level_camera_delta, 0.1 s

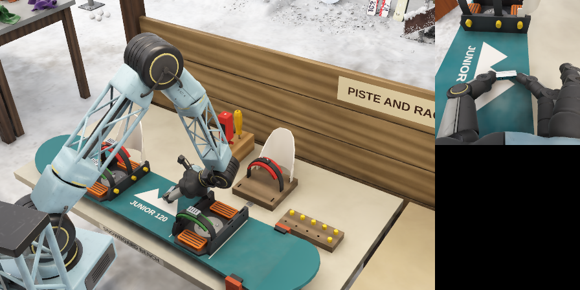R -221 1166 1382, -65 62 44, 59 4 81, 38, tips 0 -34 176, 30 109 168, 0 27 178, -30 114 166. Base. Camera 1239, -4 58 81, 100 6 0

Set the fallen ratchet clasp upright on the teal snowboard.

R500504500500500500485t500504499i500500500m500494498r500502499 B500500500
